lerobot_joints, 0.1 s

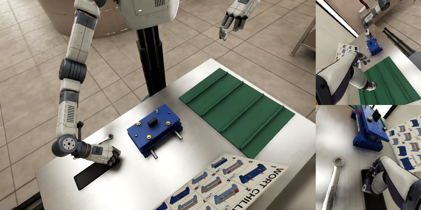R joints 39 36 -26 44 83 -78 -94, 577 -382 2, 0 0 -100, 25 97 0, 10, tips 17 29 106, 18 65 107, 6 43 74, -10 40 66, -21 39 60. L joints 107 83 -95 129 114 -64 -25, 387 244 347, 0 0 -100, -37 93 0, 70, tips 15 -5 125, 24 -89 125, 6 -89 125, -10 -40 66, -22 -40 59. Torso joints 839. Base. Camera 898 -171 745, -57 9 -82, 29 95 -10
{"right_j1.pos": 39.3, "right_j2.pos": 36.0, "right_j3.pos": -26.4, "right_j4.pos": 43.7, "right_j5.pos": 82.7, "right_j6.pos": -78.1, "right_j7.pos": -93.8, "right_grip.pos": 11, "right_thumb_x.pos": 17.1, "right_thumb_y.pos": 29.1, "right_thumb_z.pos": 106.5, "right_index_x.pos": 17.5, "right_index_y.pos": 65.5, "right_index_z.pos": 106.8, "right_middle_x.pos": 6.4, "right_middle_y.pos": 43.2, "right_middle_z.pos": 73.8, "right_ring_x.pos": -9.8, "right_ring_y.pos": 40.3, "right_ring_z.pos": 65.8, "right_little_x.pos": -21.4, "right_little_y.pos": 39.2, "right_little_z.pos": 59.8, "left_j1.pos": 106.5, "left_j2.pos": 83.0, "left_j3.pos": -94.7, "left_j4.pos": 128.6, "left_j5.pos": 113.6, "left_j6.pos": -63.7, "left_j7.pos": -24.7, "left_grip.pos": 73, "left_thumb_x.pos": 14.7, "left_thumb_y.pos": -4.5, "left_thumb_z.pos": 124.7, "left_index_x.pos": 23.6, "left_index_y.pos": -89.5, "left_index_z.pos": 125.4, "left_middle_x.pos": 6.3, "left_middle_y.pos": -89.2, "left_middle_z.pos": 125.4, "left_ring_x.pos": -9.7, "left_ring_y.pos": -40.4, "left_ring_z.pos": 65.8, "left_little_x.pos": -21.8, "left_little_y.pos": -39.5, "left_little_z.pos": 59.2, "t1.pos": 838.8, "forward.pos": 0.0, "left.pos": 0.0, "turn_left.pos": 0.0}

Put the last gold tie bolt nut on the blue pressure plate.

{"right_j1.pos": 39.4, "right_j2.pos": 35.8, "right_j3.pos": -26.5, "right_j4.pos": 42.9, "right_j5.pos": 82.5, "right_j6.pos": -78.0, "right_j7.pos": -94.2, "right_grip.pos": 7, "right_thumb_x.pos": 17.1, "right_thumb_y.pos": 30.7, "right_thumb_z.pos": 106.4, "right_index_x.pos": 17.5, "right_index_y.pos": 61.5, "right_index_z.pos": 107.8, "right_middle_x.pos": 6.4, "right_middle_y.pos": 43.1, "right_middle_z.pos": 74.0, "right_ring_x.pos": -9.8, "right_ring_y.pos": 40.3, "right_ring_z.pos": 65.2, "right_little_x.pos": -21.4, "right_little_y.pos": 38.8, "right_little_z.pos": 59.3, "left_j1.pos": 106.6, "left_j2.pos": 82.7, "left_j3.pos": -94.7, "left_j4.pos": 128.5, "left_j5.pos": 113.5, "left_j6.pos": -63.7, "left_j7.pos": -24.5, "left_grip.pos": 73, "left_thumb_x.pos": 14.6, "left_thumb_y.pos": -4.6, "left_thumb_z.pos": 124.8, "left_index_x.pos": 23.6, "left_index_y.pos": -90.0, "left_index_z.pos": 125.4, "left_middle_x.pos": 6.2, "left_middle_y.pos": -89.8, "left_middle_z.pos": 125.4, "left_ring_x.pos": -9.7, "left_ring_y.pos": -40.4, "left_ring_z.pos": 65.8, "left_little_x.pos": -21.6, "left_little_y.pos": -39.5, "left_little_z.pos": 59.3, "t1.pos": 838.6, "forward.pos": 0.0, "left.pos": -0.1, "turn_left.pos": 0.0}
